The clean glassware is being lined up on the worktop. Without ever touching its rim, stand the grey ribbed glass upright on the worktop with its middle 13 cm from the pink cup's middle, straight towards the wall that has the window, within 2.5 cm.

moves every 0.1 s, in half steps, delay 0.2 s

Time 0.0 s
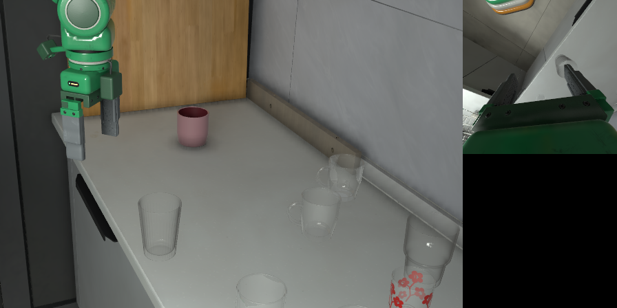C525 R447608484499600500535500594094e395497481

hold
R500504504499502497500
R502512511497504492500
R505522519492506486500
R509530527488508480500
R509536531487510478500
R508540535487512473500
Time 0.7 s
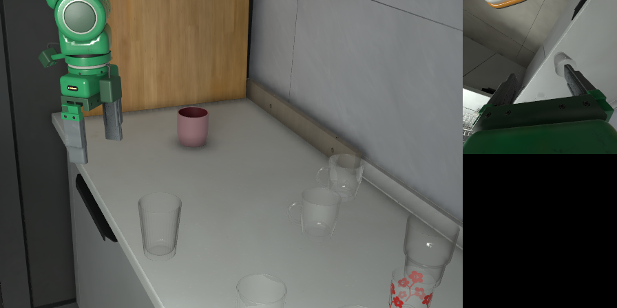C525 R448612487507600496538502592094e394498486

R511542539486512471500
R511542539484512470500
R509542538485512473500
R509540538485512473500
R509540538486512471500
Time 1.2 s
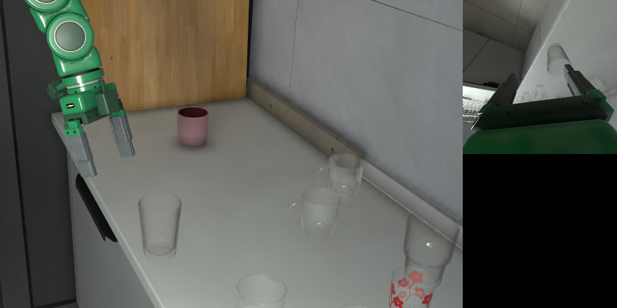C525 R451624497529593478549505587094e387508514

R506542539486512471500
R506542539483512472500
R508540540485512473500
R507536537487512473500e444616583
R505532532487510478500e453602561
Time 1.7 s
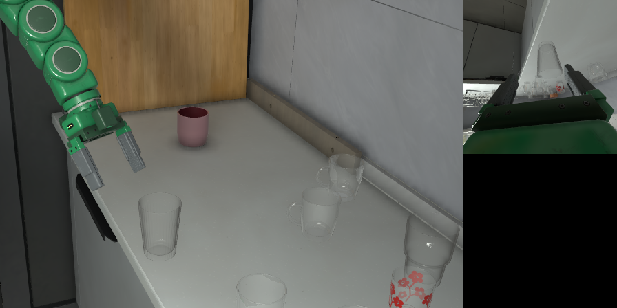C525 R454636507548578460560504580094e375533547

R502524522491508484500e466574538
R501518515494504489500e481546521
R503510510497502492500e491524512
Re499508504
hold
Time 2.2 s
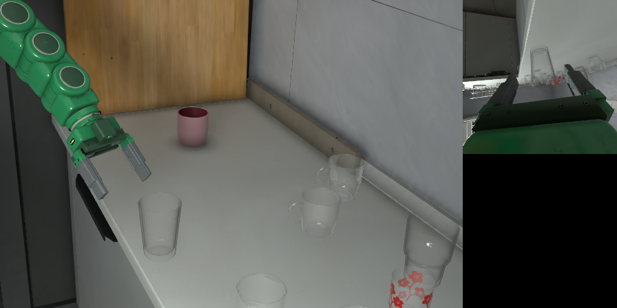C525 R455643514557564449566501575094e364558563

hold
R503500499
R509508493499500497500
R517516483494500493500
R530524473491500490500
R539530466490500487500
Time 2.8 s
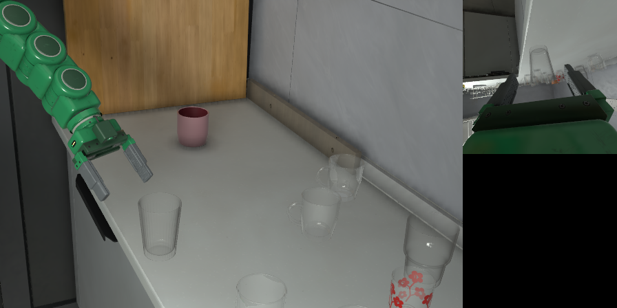C525 R456644513558563449567500575094e365560563

R543532461488500487500
R545532462490500487500
R541528467495500492500
R533526470
R526520476
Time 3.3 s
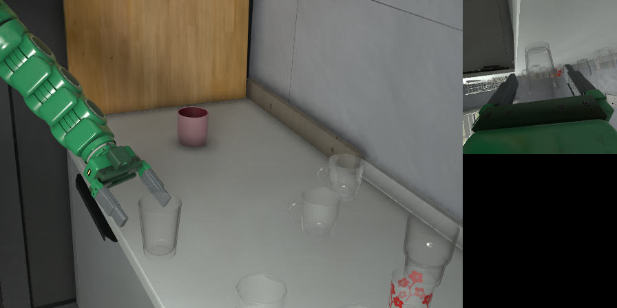C525 R467652504564551443567500574094e376572561

R520514482
R513510488
R509506493
hold
R500500500
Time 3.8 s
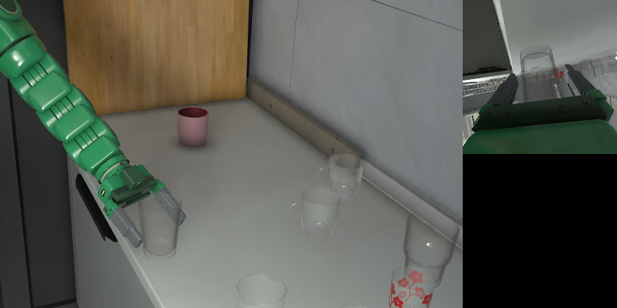C525 R473657498564550442567500574094e386575557

R500500500500500500460
R500500500500500500460
R500500500500500500460
R500500500500500500460
R500500500500500500490
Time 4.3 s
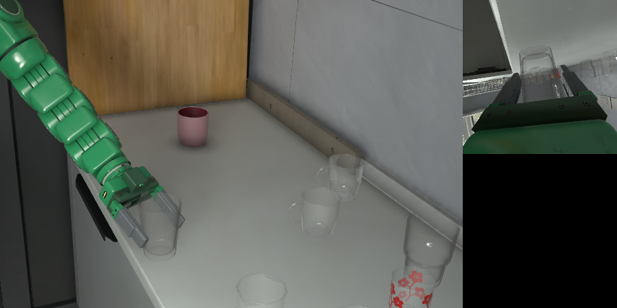C525 R474658497565550442567500574071e386576556

R500500500500500500490
R500500500500500500490
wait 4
R500490504e506484502
R501478509e509470504
R505470526500498500500e512458507
R510466545498494499500e511454511
R516468570498486499500e495464518
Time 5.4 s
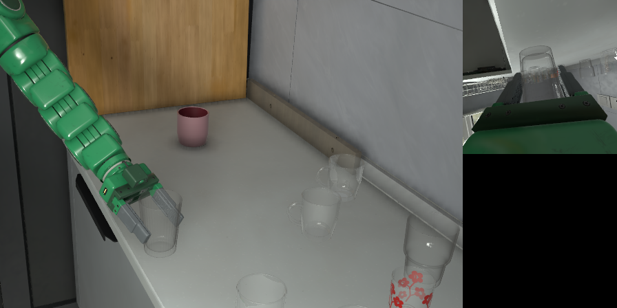C525 R474656498564550442567500574070e387572557

R520472592500478500500
R522478603500474500500
R523484606501472498500
R522490603501472498500e483500517
R523492601500472500500e494496515
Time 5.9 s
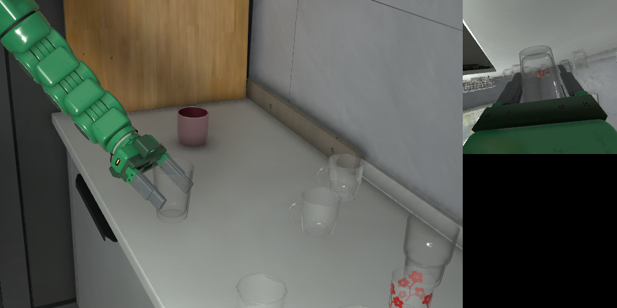C525 R479648519572550452555500584070e386564561

R522494603500472500500e495500513
R521496605501472498500e498502512
R521498605501472498500e505504510
R520500602500472500500e506508507
R520504604500472500500e509512505
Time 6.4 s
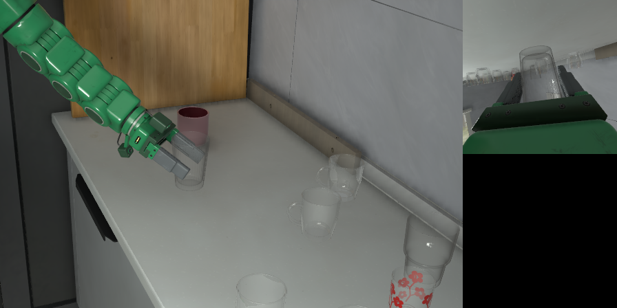C525 R486647548582550473532500595070e384563565

R520508604500470500500e519512507
R520512602500470500500e524516505
R518512602501472498500
R515516589501476498500
R512522573500482500500
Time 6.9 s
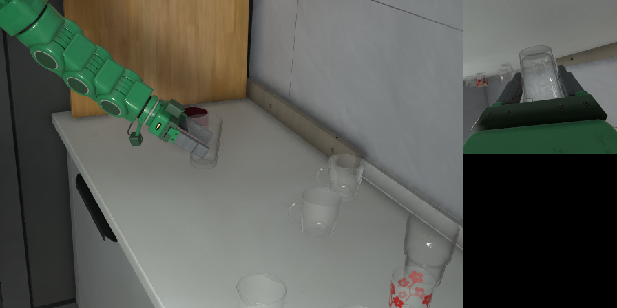C525 R493648577586551494506500600070e390564567

R509524553
R507524533
R503522520
R501520509
R499510502
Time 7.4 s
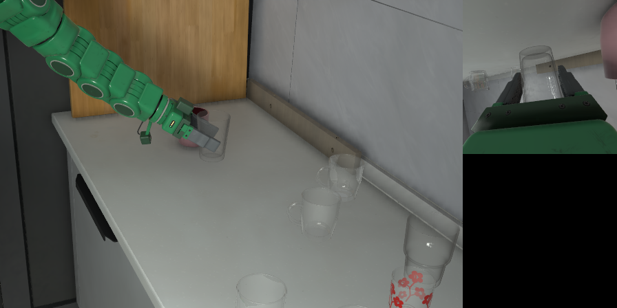C525 R497653595586550505494500600070e397571568

hold
hold
hold
hold
R500504500
R500508500
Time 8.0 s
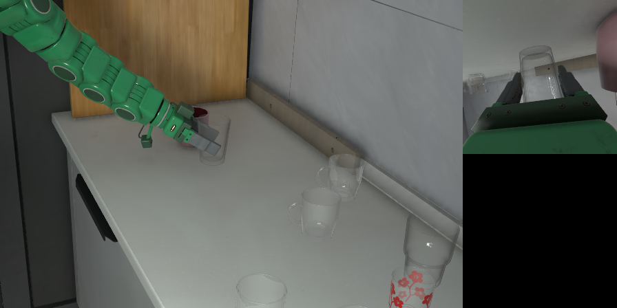C525 R497656596586550506494500600070e398573568

R498508499
R500508500
R501508498
R500498500
hold
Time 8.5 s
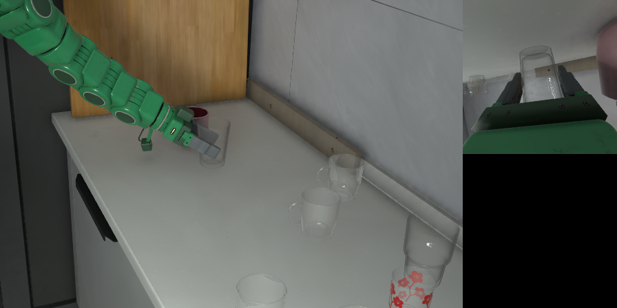C525 R497658596586550506494500600070e398575568

hold
hold
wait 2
R501498498500500500524
hold
hold
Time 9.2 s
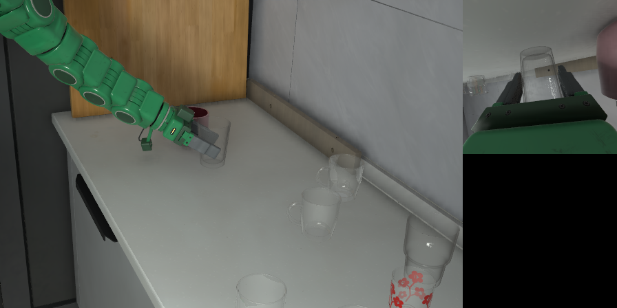C525 R497658596586550505494500600070e398575568

hold
R498500499
R487494499
R475484497
R461474496e452472518
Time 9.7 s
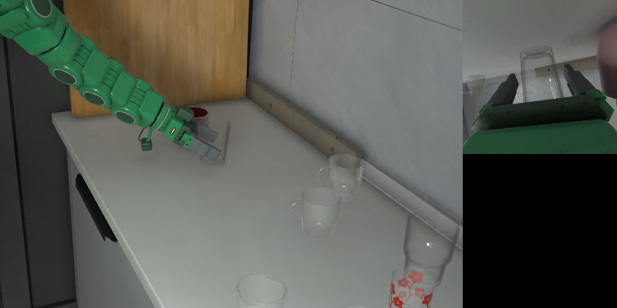C525 R496658596586550505494500600094e398574568

R449468498e440464522
R441458498500500506500e436446520
R438450493499500513500e445424515
R443442497497500518500e466406506
R451438498498502523500e488392493
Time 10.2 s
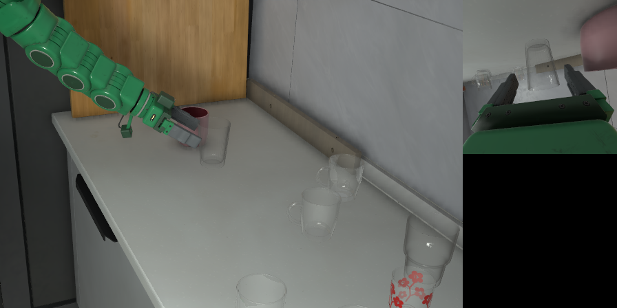C525 R484649595585552506493500600094e384566572

R461438500498502523500e510390480
R471440497498500521500e523398468
R479450498497500518500e529418464
R487464499497500514500e529442469
R494482500499500508500e521470480
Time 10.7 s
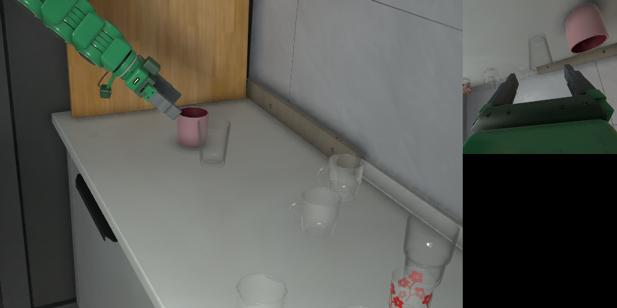C525 R473632594574567506493500600094e381539569

R497494501e509490493
hold
hold
hold
hold
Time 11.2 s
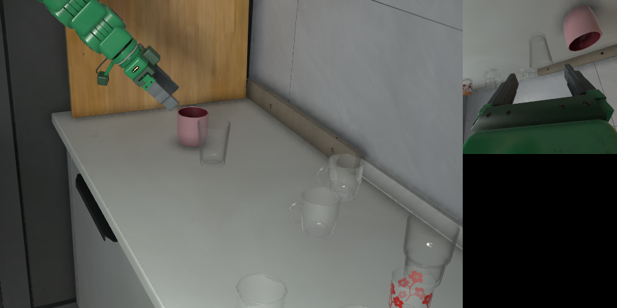C525 R472628594570571505493500600094e385531564

hold
hold
hold
hold
hold
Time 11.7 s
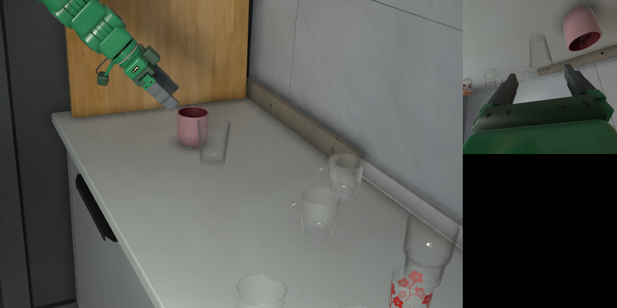C525 R472628594570571505493500600094e385531565

hold
hold
hold
hold
hold
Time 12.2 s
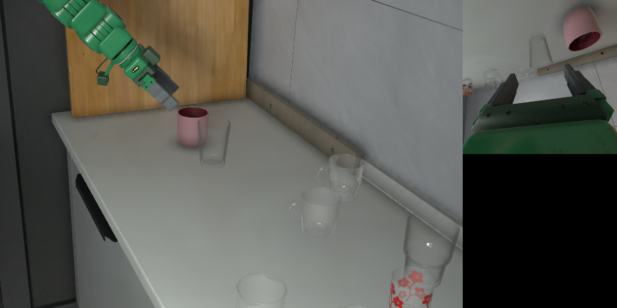C525 R472628594570571505493500600094e385531565

done
